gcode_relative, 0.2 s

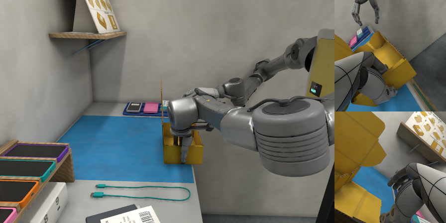R 511 -336 942, 55 0 -83, 83 1 55, 67, tips 12 9 134, 25 92 135, 7 93 135, -11 93 131. L 563 -9 874, 1 5 -100, 7 100 5, 4, tips 17 -39 134, 24 -59 135, 6 -58 134, -11 -56 132. Base. Camera 633 732 1316, -1 -94 -34, -100 0 3

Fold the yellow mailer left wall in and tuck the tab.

T1 G91 G1 X-9.4 Y-4.1 Z-4.0 A0.0 B-2.0 C-0.7 S66.7
T2 G91 G1 X-0.5 Y0.8 Z-0.5 A0.0 B0.0 C0.0 S0.0
